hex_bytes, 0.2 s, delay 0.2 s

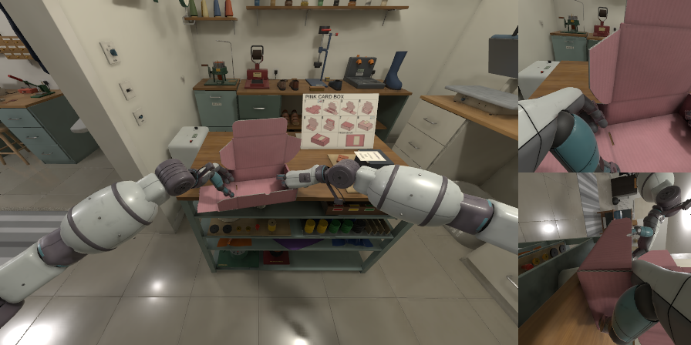R 131 514 565, -15 64 76, -99 -5 -15, 3, tips 18 50 150, 30 73 155, 6 75 152. L -121 502 510, 56 83 9, 18 -1 -98, 67, tips 22 -17 154, 30 -103 155, 6 -105 154. Base. Head 0 40. Camera 1362, 0 64 77, 100 0 0

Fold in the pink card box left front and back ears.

800800800800800800FFF8008008008008008008008008008A781E8898268047F95C78008008008037F28047F57E9801800800800800800
